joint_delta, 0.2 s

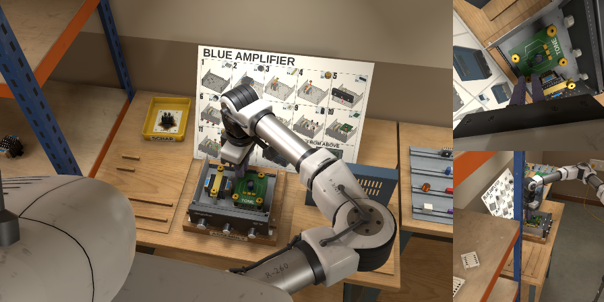R joints 60 95 -92 109 -86 86 -26, 717 -47 89, 1 1 -100, -96 28 -1, 13. Torso joints 671. Base. Camera 75 -190 961, 61 17 -77, 21 -98 -4

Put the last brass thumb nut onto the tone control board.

R499502499502502503800494 B500500500
